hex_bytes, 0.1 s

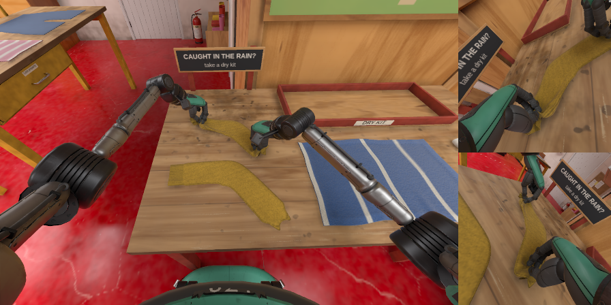R 103 481 410, 0 100 1, -46 -1 89, 0, tips 15 41 123, 24 51 125, 6 52 124, -10 43 56, -22 42 51. L -119 482 547, 0 100 0, -74 0 -67, 0, tips 15 -48 120, 24 -54 124, 4 -52 122, -10 -43 57, -22 -42 51. Base. Head 0 46. Camera 1316, 0 78 62, 100 0 0

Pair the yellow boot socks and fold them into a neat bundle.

800800800800800800FFF8008008007FE7ED8038027F07F8800800800800800800800800800800800800FFF800800800800800800800800800800800800800800800800800800800800
